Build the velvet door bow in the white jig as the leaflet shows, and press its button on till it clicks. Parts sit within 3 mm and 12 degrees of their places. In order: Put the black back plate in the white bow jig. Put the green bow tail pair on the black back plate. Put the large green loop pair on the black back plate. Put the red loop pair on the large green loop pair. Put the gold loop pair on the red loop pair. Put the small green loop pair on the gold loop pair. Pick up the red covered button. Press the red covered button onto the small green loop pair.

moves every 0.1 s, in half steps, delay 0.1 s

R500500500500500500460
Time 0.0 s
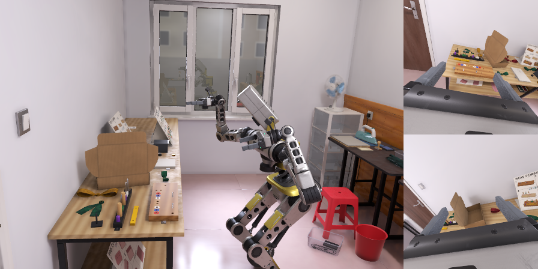C516 R482594772406507466467516593110e544657816 L550613613404529502501498600110e625656577

R500502498502496500460 L500504498500498498500
R496506493504488497460 L497510495501498494500
R489518484507482496473 L492518491500498492500
R482530473509478494500 L489526488500496490500
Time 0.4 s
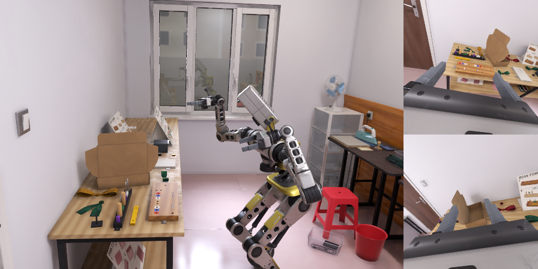C516 R482595770408509461462515591047e544657815 L550615612405532501500498600110e625656577

R472546463513474493500 L486532482502494487500
R466558452515472493500 L484538481502494487500
R462566444516472491500 L482544479501492485500
R464570440516472491500 L481548475501492484500
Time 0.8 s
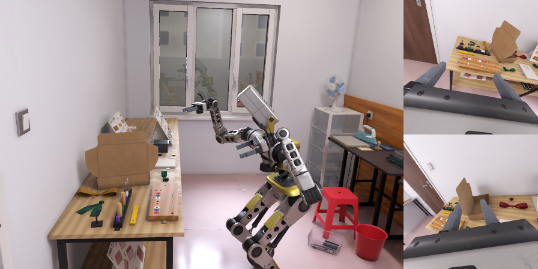C516 R475606761419518445445508583044e543660814 L546623608409541497496497600110e626657577

R465572438516472491500 L483546475501492484500
R465572436516474491500 L485546476501492484500
R465570436517476493500e480490490 L487544478499492484500
R467568435518474490500e465494476 L487544478499494486500
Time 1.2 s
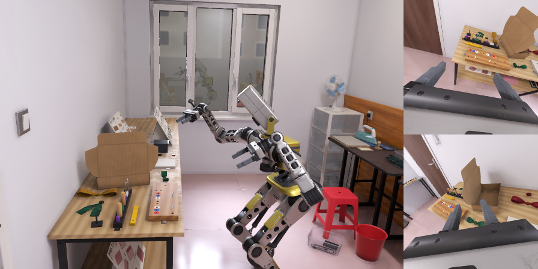C516 R467622747433532433430503571044e541659813 L543633603415552492489497599110e628658577

R468564433518474490500e452500463 L488540480502494487500
R470560431518476490500e443506448 L490538482502494487500
R473554434520478490500 L493534485500494490500
R476542440520478490500 L493530485500494490500
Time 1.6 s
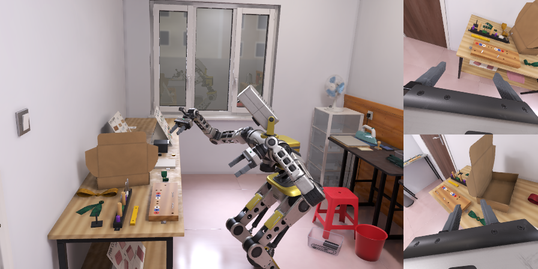C516 R460636732450547427417499556044e531659805 L540642599421560488484498599110e629658577

R480532449516482491500 L495528487500496492500
R484524458515484491500 L496526489501496494500
R489514467515488491500 L498524490501496494500
R491508475513492493500 L498520490501496494500
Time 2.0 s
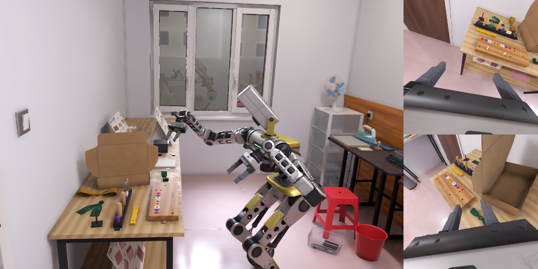C516 R456643721464559428410499544044e521658793 L539648596425565486481499598110e629658578

R495504485511494494500 L498516492499498494500
R498502492509494494500 L499510496499498494500
L500504498
R500500500502500500500
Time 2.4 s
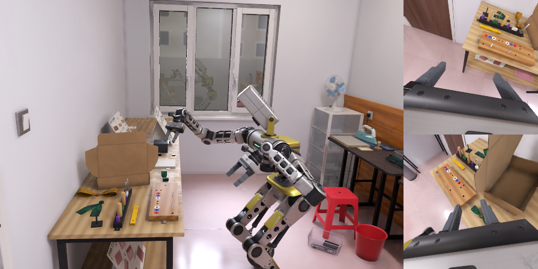C516 R455644718471566431408500539044e516654787 L539651594429568484479500598110e629658578

hold
hold
R500498500
R500490500e500490500 L500490500e498490500
R500476500e500476500 L500474500e498476500
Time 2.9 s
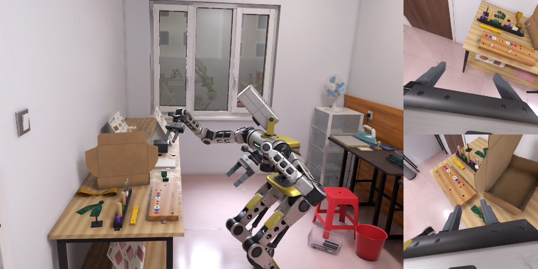C516 R455643718470567432408500540044e516654786 L539651594429568484479500598110e629657577

R500460500e500462498 L500460500e498460500
R500450500e498454498 L500450500e498450498
R500450500e497454496 L500450500e497450496
R500460500e500462498 L500460500e498460500
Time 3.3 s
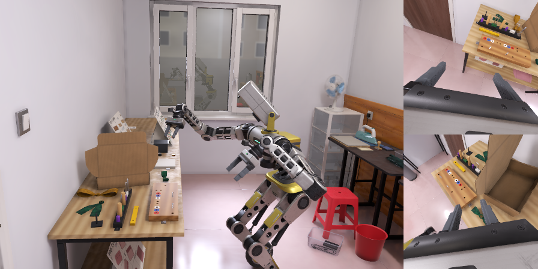C516 R455635718470567432408500540044e516646786 L539643594429568484479500598110e629649577

R500460500e500460500 L500462500e500462500
R500462500e500462502 L500464500e500462500
R500466500e500464500 L500464500e500464500
R500466500e500464500 L500464500e500464500
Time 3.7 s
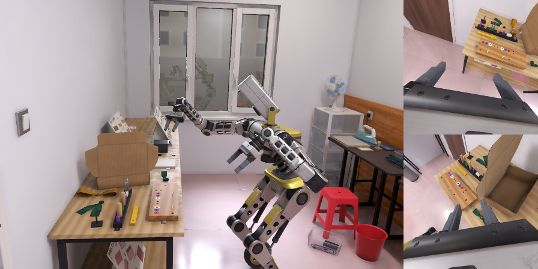C516 R455626718470567432408500540044e516637786 L539634594429568484479500598110e629640577

R500470500e502468502 L500470500e500470502
R500484500e503478504 L500484500e503482504
hold
hold
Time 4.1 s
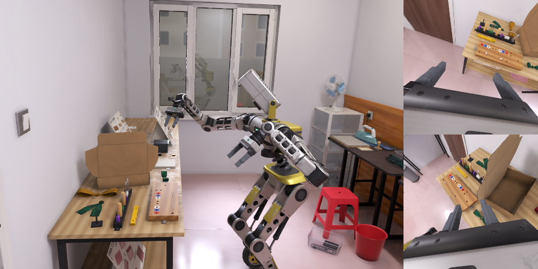C516 R455620718470567432408500540044e516631786 L539627594429568484479500598110e629634577

hold
hold
hold
B500500504
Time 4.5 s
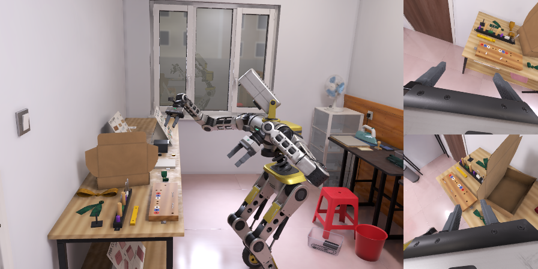C516 R455620718470567432408500540044e516631786 L539628594429568484479500598110e629634577

B500500515
B500500528
B500500540
R500500498 L502500498 B500500551
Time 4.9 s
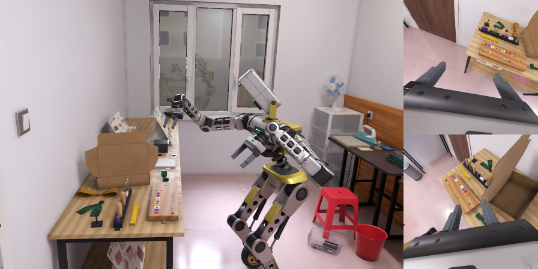C516 R455620709475567430406500534044e513631782 L546628590430568480473500596110e635634578

B500500560
R500498496 L502500500500498500500 B500500567
B500500571
B500500574
